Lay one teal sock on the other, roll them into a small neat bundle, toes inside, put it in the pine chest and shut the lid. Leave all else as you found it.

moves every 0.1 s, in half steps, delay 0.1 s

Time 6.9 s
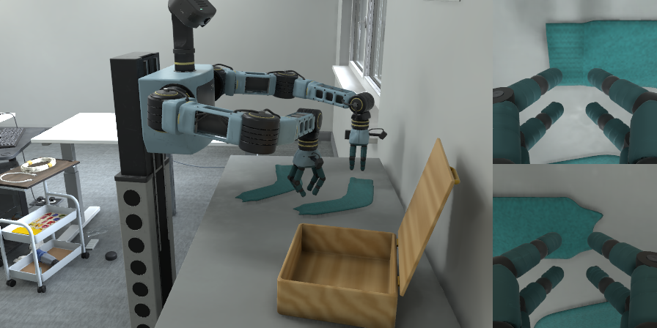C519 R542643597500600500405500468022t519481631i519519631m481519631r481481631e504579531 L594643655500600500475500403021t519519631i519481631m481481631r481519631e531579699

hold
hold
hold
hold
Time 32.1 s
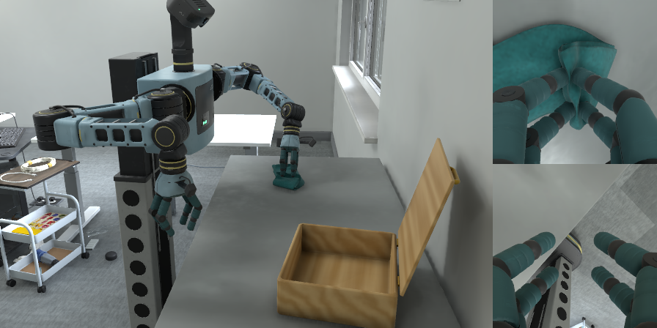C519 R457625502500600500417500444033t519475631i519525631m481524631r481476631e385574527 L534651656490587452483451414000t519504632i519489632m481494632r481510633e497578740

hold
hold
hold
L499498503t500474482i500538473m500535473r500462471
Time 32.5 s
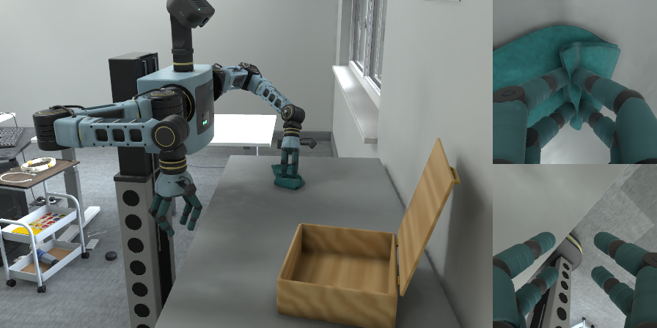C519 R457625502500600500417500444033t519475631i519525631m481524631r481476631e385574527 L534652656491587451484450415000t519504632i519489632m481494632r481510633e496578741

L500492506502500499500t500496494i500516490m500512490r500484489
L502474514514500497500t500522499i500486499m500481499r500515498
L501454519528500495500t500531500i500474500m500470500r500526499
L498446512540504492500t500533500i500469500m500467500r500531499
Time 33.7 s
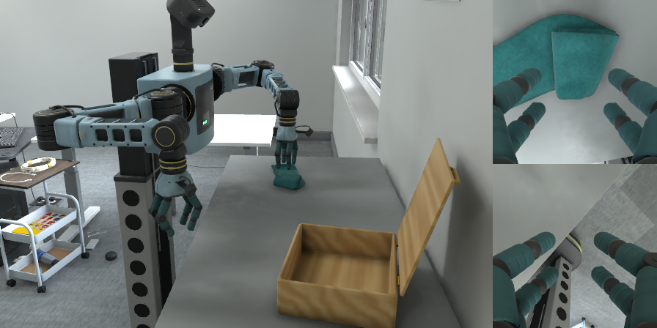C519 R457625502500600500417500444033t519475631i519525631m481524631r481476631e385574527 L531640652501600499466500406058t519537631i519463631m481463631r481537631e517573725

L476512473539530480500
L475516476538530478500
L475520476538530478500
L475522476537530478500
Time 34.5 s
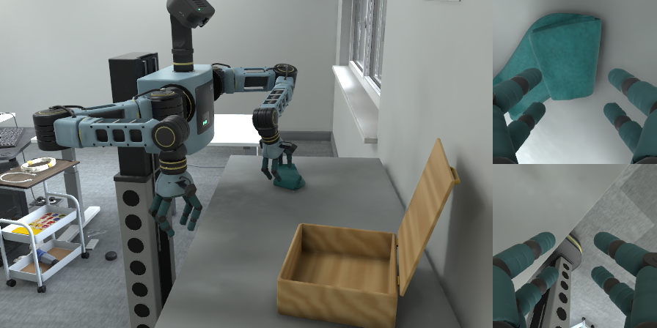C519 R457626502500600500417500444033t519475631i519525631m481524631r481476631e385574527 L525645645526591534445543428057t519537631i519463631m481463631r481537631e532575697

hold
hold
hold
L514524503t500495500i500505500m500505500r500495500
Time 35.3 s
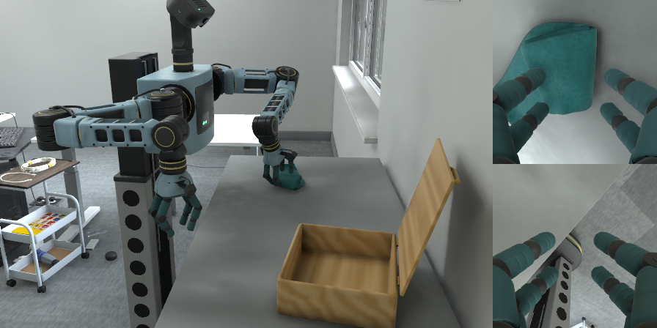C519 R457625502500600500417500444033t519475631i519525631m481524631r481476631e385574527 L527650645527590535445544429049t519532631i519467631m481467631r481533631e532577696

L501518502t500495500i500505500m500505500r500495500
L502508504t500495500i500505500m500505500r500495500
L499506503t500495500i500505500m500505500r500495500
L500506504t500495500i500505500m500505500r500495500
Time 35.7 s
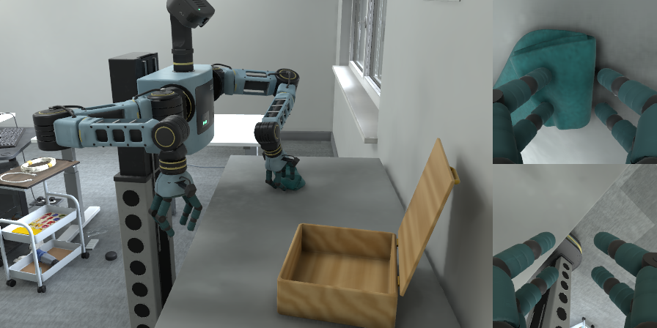C519 R457625502500600500417500444033t519475631i519525631m481524631r481476631e385574527 L528654645527590535445544429038t519527631i519472631m481472631r481527631e532578695

Lt500495500i500505500m500505500r500495500
L500504504t500495500i500505500m500505500r500496500
L502504504t500495500i500505500m500505500r500496500
L502504504t500495500i500505500m500505500r500496500
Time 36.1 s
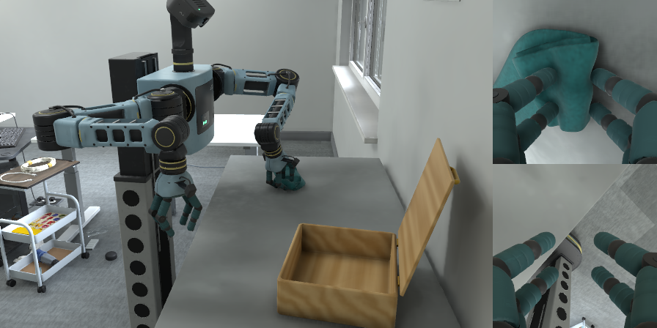C519 R457625502500600500417500444033t519475631i519525631m481524631r481476631e385574527 L528655646527590535445544429027t519520631i519477631m481477631r481521631e532579696

L502504504t500495500i500506500m500505500r500496500
Lt500495500i500506500m500505500r500496501
L500500504498498501500t500495500i500506500m500506500r500496501
L502478510491490504500t500495500i500506499r500496500
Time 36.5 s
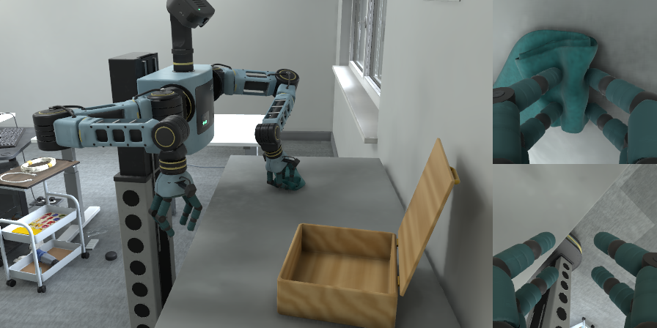C519 R457625502500600500417500444033t519475631i519525631m481524631r481476631e385574527 L529655646527590535445544429017t519515631i519482632m481481631r481517631e532579696

L505454517484480509500t500495500i500507499m500506499r500495500
L507434527477470514500t500495500m500507500r500494500
L510426535473466518500t500494500i500506500
L508434540470464517500t500494500i500506500m500506500r500494500
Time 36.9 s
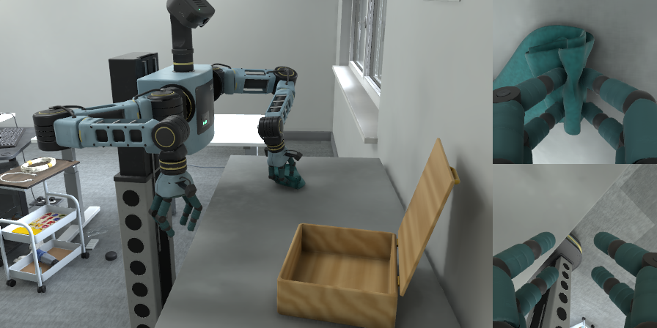C519 R457626502500600500417500444033t519475631i519525631m481524631r481476631e385574527 L529650648521593531449537422008t519510632i519487631m481486631r481513631e530576702

L509446542469464515500t500493499i500507499m500507499r500493499
L508460544469462513500t500497499i500504499m500508499r500492499
L508468546468462511500i500504498m500509498r500491498
L509478548468462511500t500490496i500513495m500512495r500488495
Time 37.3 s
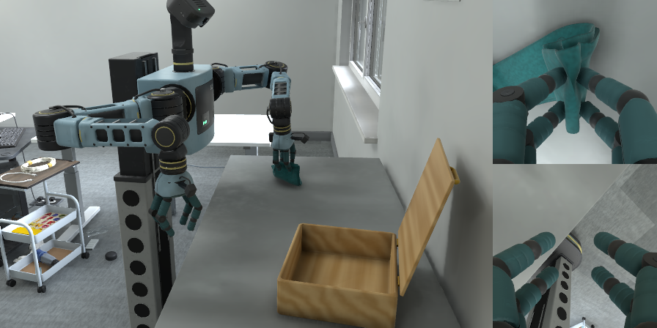C519 R457625502500600500417500444033t519475631i519525631m481524631r481476631e385574527 L530641653508598518463520409005t519508633i519487633m481488633r481511633e522573718

L507486549467462509500t500480489i500529484m500528484r500472484
L507494549468462507500t500471482i500541472m500540471r500460470
L505502550467462505500t500469479i500544467m500542467r500458466
L505510550467462503500
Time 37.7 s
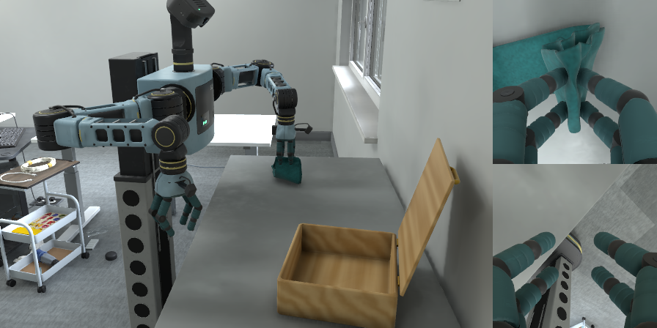C519 R457625502500600500417500444033t519475631i519525631m481524631r481476631e385574527 L532639660501600501482501402003t518507632i519488632m481490632r481510633e510573732

L505516548466462501500i500542468
L504520546465462499500
L505524543467462499500
L503530544467462499500
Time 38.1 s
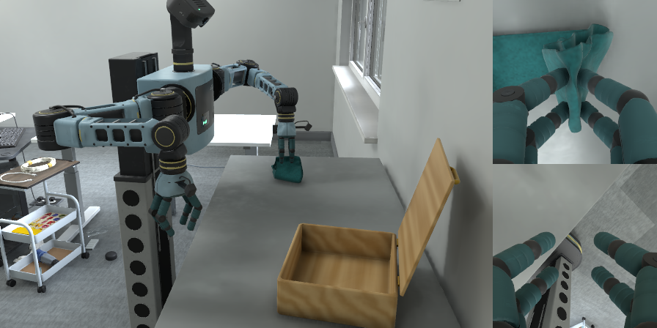C519 R457625502500600500417500444033t519475631i519525631m481524631r481476631e385574527 L533641668502598481504481402002t518507632i519489632m481491632r481510633e491574743

L502536542466462497500
L503540540465462495500
L501542534469464493500
L501532523478474494500
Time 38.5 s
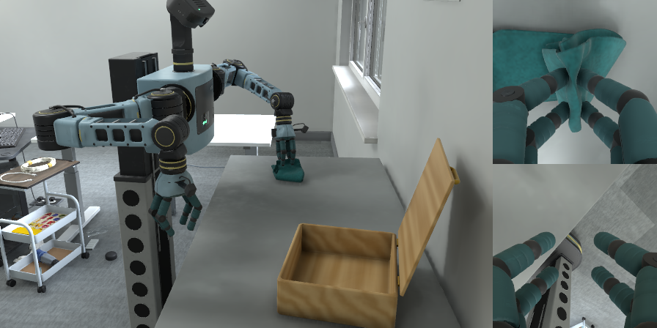C519 R457625502500600500417500444033t519475631i519525631m481524631r481476631e385574527 L533646673508594467520466408001t518507632i519489631m481491632r481510633e480574746

L499520513488484496500
hold
hold
hold
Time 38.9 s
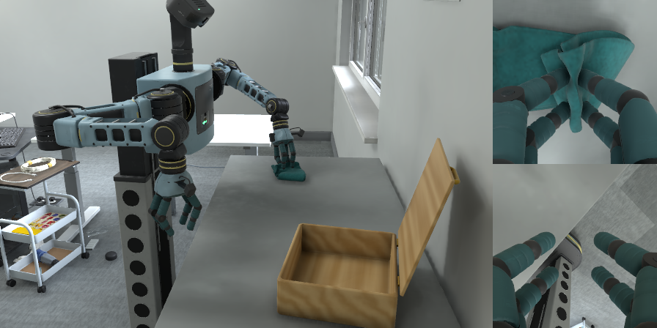C519 R456625502500600500417500444033t519475631i519525631m481524631r481476631e385574527 L534650675514590459529457415001t518507632i519489631m481491632r481510633e474574747

hold
hold
hold
hold
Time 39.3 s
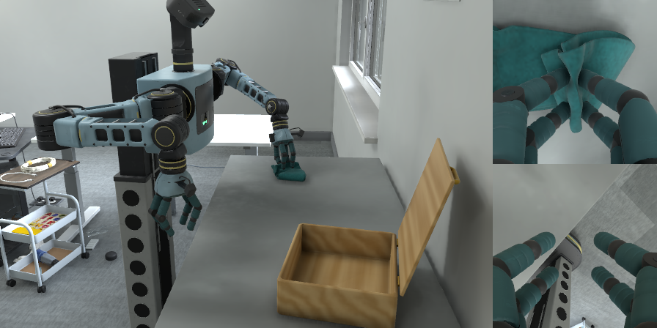C519 R456625502500600500417500444033t519475631i519525631m481524631r481476631e385574527 L534650675514590459529457415001t518507632i519489631m481491632r481510633e474574747

L502500499
hold
hold
hold
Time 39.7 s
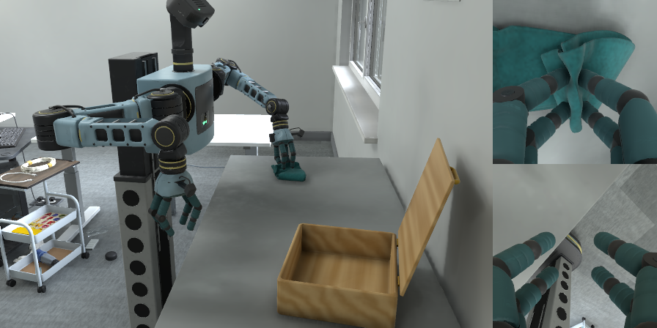C519 R456625502500600500417500444033t519475631i519525631m481524631r481476631e385574527 L534650675514590459529457415001t518507632i519489631m481491632r481510633e474574747

hold
hold
hold
hold
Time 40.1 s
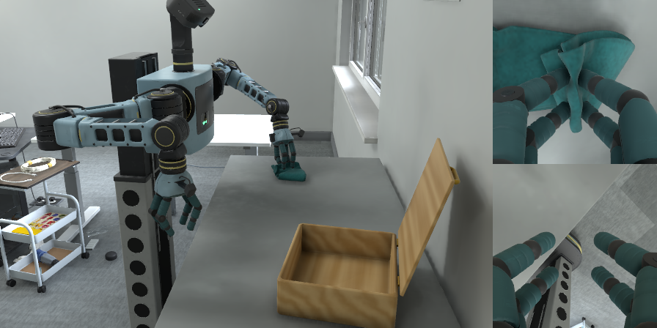C519 R456625502500600500417500444033t519475631i519525631m481524631r481476631e385574527 L534650675514590459529457415001t518507632i519489631m481491632r481510633e474574747

L499498503t501471480i500540470m500538470r500460468
L496492506t501488491i500523486m500522486r500477484
L495474513512500504500t501515499i500492499m500490499r500509498
L493456516525502509500t501526500i500473500m500471500r500528499
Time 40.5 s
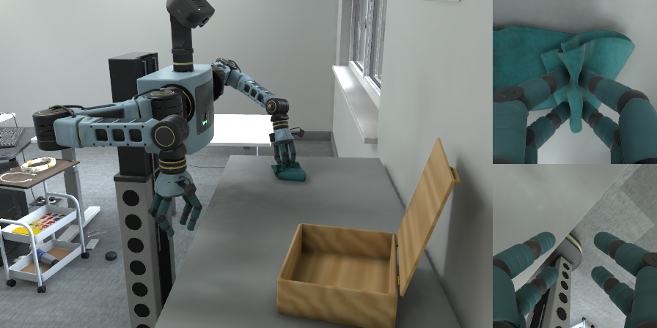C519 R457625502500600500417500444033t519475631i519525631m481524631r481476631e385574527 L534649676514590459529457415002t518508632i519490631m481491631r481510632e474574747

L496446506537506511500t500532500i500468500m500467500r500531499
L501446491544512512500i500473500m500472499r500527499
L506454472546520511500t500510499i500488499m500488499r500512499
L509462459545524510500i500497500m500498500r500503500
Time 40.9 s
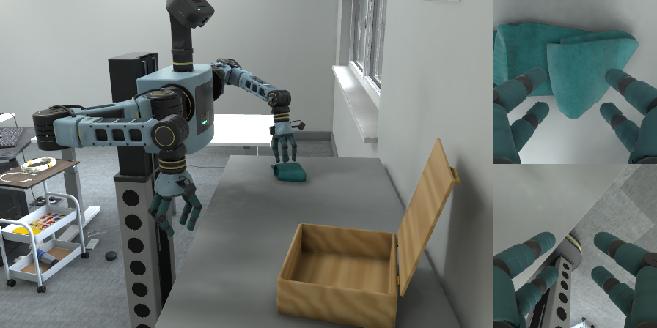C519 R456625502500600500417500444033t519475631i519525631m481524631r481476631e385574527 L533642677508597476528474407062t518540631i519462631m481460631r481539631e482574746

Re499500498 L512474450544528508500r500499500e638496447
L511486448544530506500t500499500
L510496450543532504500r500499500
L506504456541534500500
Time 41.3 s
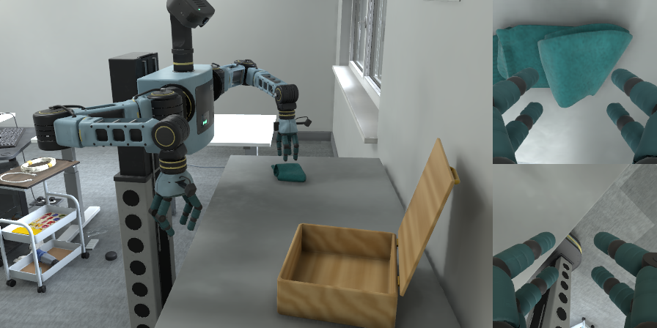C519 R457625502500600500417500444033t519475631i519525631m481524631r481476631e385574527 L534638671502600495517495402063t519540631i519461631m481460631r481540631e497574740

L506512461540534498500
L504518464540536497500
L503522464540534497500
L503526464540536497500
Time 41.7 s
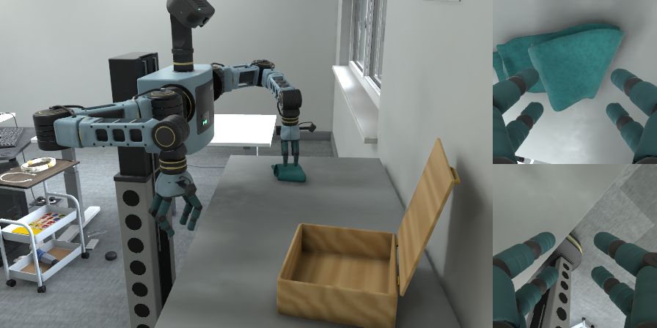C519 R457625502500600500417500444033t519475631i519525631m481524631r481476631e385574527 L535640665502599517499517401062t519539631i519461631m481461631r481539631e514573728

L503526464540534497500
L501526467537534496500
L501518476527524497500
L498510486
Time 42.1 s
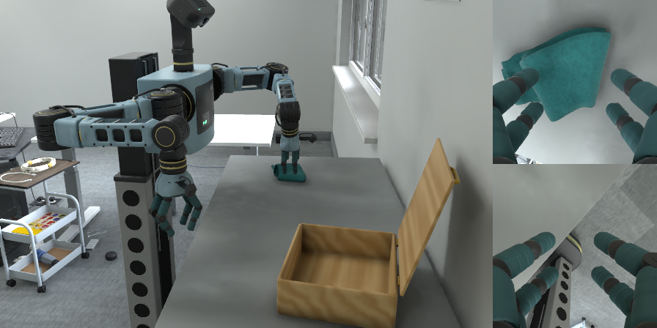C519 R457625502500600500417500444033t519475631i519525631m481524631r481476631e385574527 L536644660508593537481538409062t519539631i519461631m481461631r481539631e525575714

hold
L498502501502502499500
hold
hold
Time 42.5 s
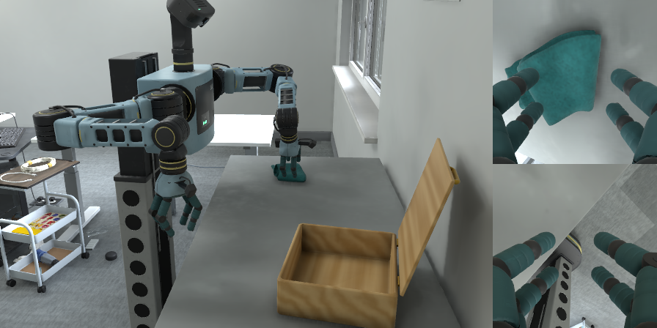C519 R457625502500600500417500444033t519475631i519525631m481524631r481476631e385574527 L536645658511590542476544413062t519539631i519461631m481461631r481539631e528575709

L501524508t500495500i500505500m500505500r500495500
L502544514
L502554516t500495500i500505500r500495500
L501548513t500495500i500505500m500505500r500495500
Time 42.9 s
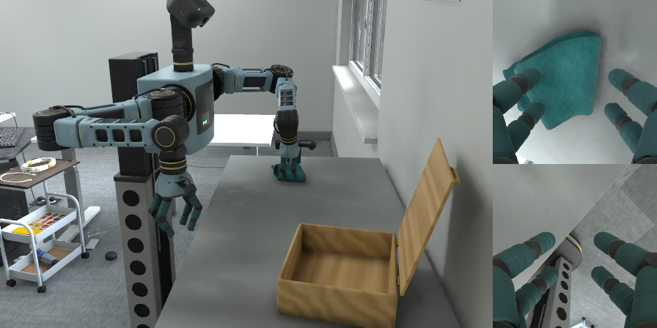C519 R457625502500600500417500444033t519475631i519525631m481524631r481476631e385574527 L537648659511590543476544413056t519536631i519463631m481463631r481537631e528577709

L500532506t500495500i500505500m500505500r500495500
L499518503t500495500i500505500m500505500r500495500
L498508501499502498500t500495500i500505500m500505500r500495500
L498506501t500495500i500505500m500505500r500495500
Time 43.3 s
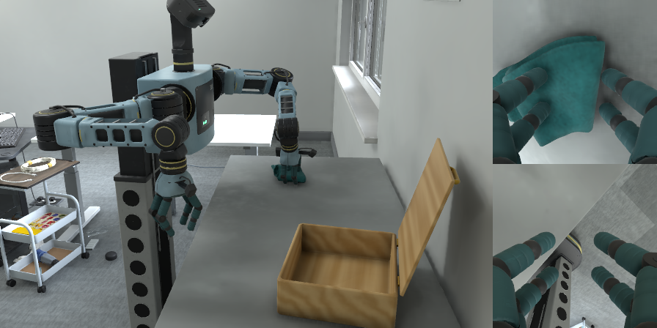C519 R457625502500600500417500444033t519475631i519525631m481524631r481476631e385574527 L537654660511590543476544413046t519530631i519469631m481468631r481531631e528579709

Lt500495500i500505500m500505500r500495500
L499506503t500495500i500505500m500506500r500496500
Lt500495500i500505500m500506500r500496500
L499504503t500495500i500505500m500506500r500496500
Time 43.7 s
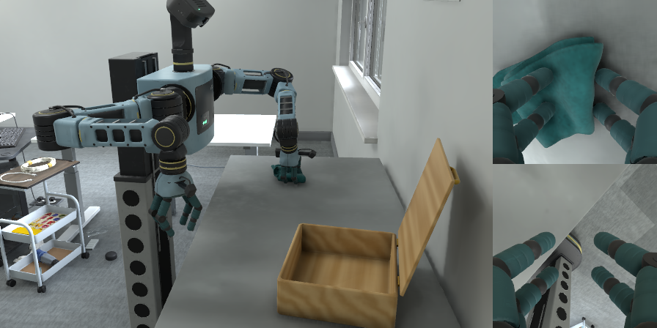C519 R457625502500600500417500444033t519475631i519525631m481524631r481476631e385574527 L537655660512590542476544414033t519524631i519474631m481474631r481525631e528580709

L499504503t500495500i500505500m500506500r500496501
L499506503t500495500i500505500m500506500r500496501
Lt500495500i500505500m500506500r500496501
L499506503t500495500i500505500m500506499r500496500
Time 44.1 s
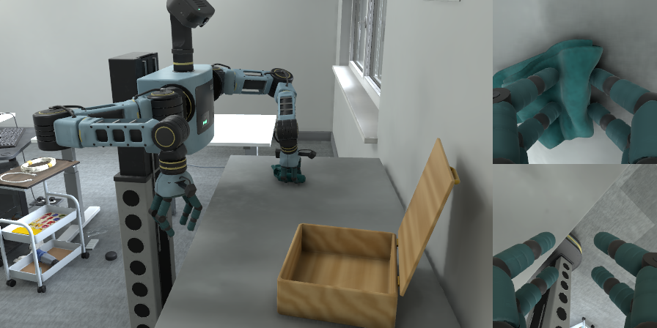C519 R457625502500600500417500444033t519475631i519525631m481524631r481476631e385574527 L537655660512590542476544414023t519519631i519479631m481479632r481520631e528580709

Lt500495500i500505500m500506499r500496500
L499498507498498501500t500495500i500505500m500506499r500496500
L500470515490494502500t500495500i500505500m500506500r500496500
L498440527480488504500t500495500i500506500r500496500
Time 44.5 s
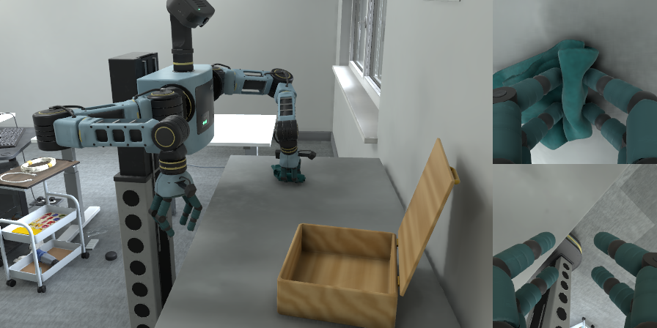C519 R457625502500600500417500444033t519475631i519525631m481524631r481476631e385574527 L537655660512590542476544413012t519512631i519484631m481484631r481515631e527580710

L495416541470482506500t500495500i500506500m500505500r500495500
L494408552464478506500t500495500i500506500m500506500r500495500
L492420564462474507500t500494499i500507499m500506499r500495500
L490438571461474505500t500493499i500508499m500507499r500494500
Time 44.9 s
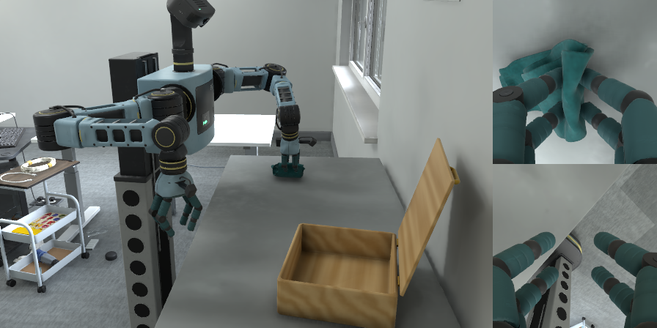C519 R457625502500600500417500444033t519475631i519525631m481524631r481476631e385574527 L536644666506596529483529406005t519509632i519488632m481488632r481512632e517574726

L490456576461474505500t500497499i500504498m500508499r500493499
L487472579460474503500i500504498r500492499
L487486579460474502500t500491496i500513495m500511495r500488495
L486502577460474502500t500480490i500529485m500527484r500472484
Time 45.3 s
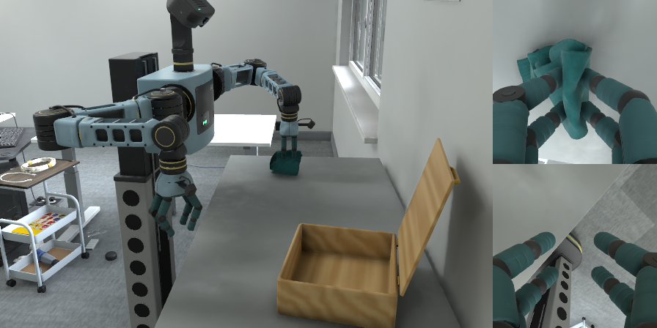C519 R457625502500600500417500444033t519475631i519525631m481524631r481476631e385574527 L535637677501600508496508400005t518509632i519488632m481490633r481512633e496573741

L487514574461474499500t500471482i500541472m500539471r500460471
L487524574461474499500t500469479i500543467m500542467r500457466
L486532571460472497500m500541467e366508521
L487538568461472494500e377508512
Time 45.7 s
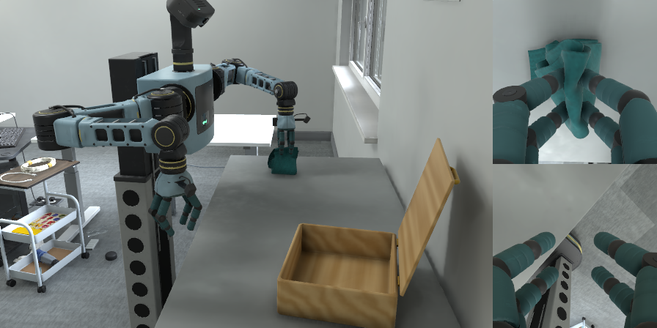C519 R457625502500600500417500444033t519475631i519525631m481524631r481476631e385574527 L533638686501599489508489401002t518508632i519490632m481491632r481511633e480574746

L490546560463474494500e394510505
L491548551465476493500
L493538535474482494500
hold
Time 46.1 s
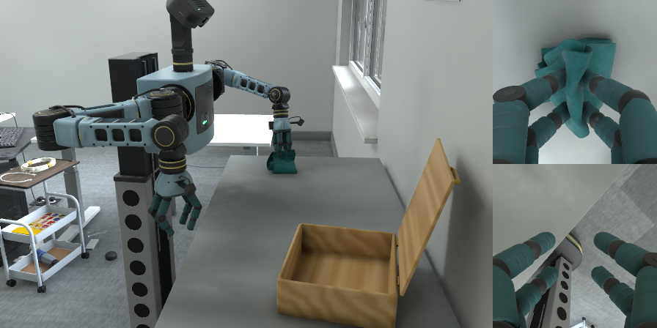C519 R456625502500600500417500444033t519475631i519525631m481524631r481476631e385574527 L531645695506595470520469407002t518508632i519490632m481492632r481511633e463575748

hold
hold
hold
hold
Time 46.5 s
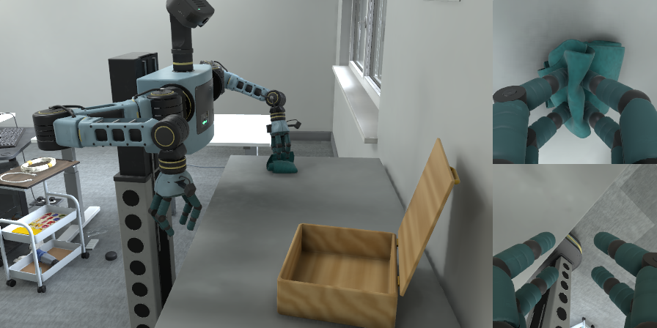C519 R456625502500600500417500444033t519475631i519525631m481524631r481476631e385574527 L531648698510593464524462411002t517508632i519491631m481492631r481511633e459575747

hold
L501494502505500502500t501474485i500536476m500534476r500463474
L501486502512500504500t501504501i500505499m500503499r500494497
L500468500525500507500t501544503i500460504m500458504r500539503
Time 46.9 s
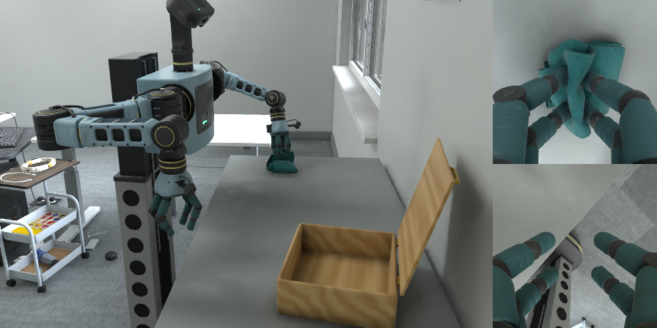C519 R456625502500600500417500444033t519475631i519525631m481524631r481476631e385574527 L531647698510593464524463410002t518508632i519490631m481492631r481511633e459575747

L500452496534500510500t501551501i500444500m500442500r500555499
L505446485541506509500t501553494i500441495m500439494r500559494
L507452475542514508500t500527493i500466493m500466493r500533493
L512462465540520507500t500511497i500487496m500488496r500512496
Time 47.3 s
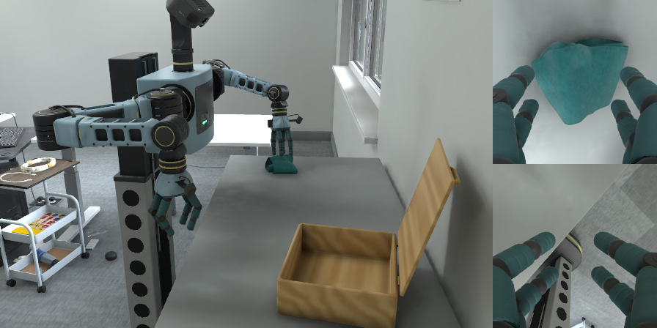C519 R456625502500600500417500444033t519475631i519525631m481524631r481476631e385574527 L531642698506597478525477406093t519556635i519446635m481446635r481555635e463574748

L512470461535524507500
L510480468526518505500r500499500
Lt500499500
Li500501500
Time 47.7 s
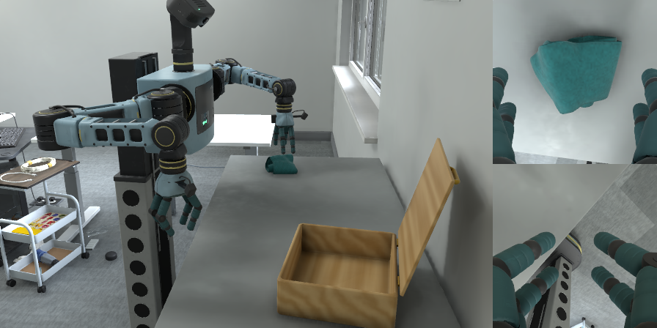C519 R457625502500600500417500444033t519475631i519525631m481524631r481476631e385574527 L533637693501600497515497401112t519567631i519433631m481433631r481567631e477573747

hold
hold
hold
hold
